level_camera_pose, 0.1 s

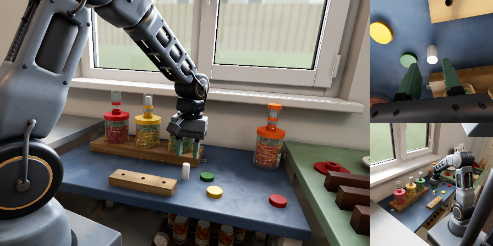R 21 252 602, -1 100 -1, -97 0 24, 37. Base. Camera 338, 1 27 96, 100 -5 0
R505563400499600499403500524037 B500500500

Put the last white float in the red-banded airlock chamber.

R505563400500600499403500524037
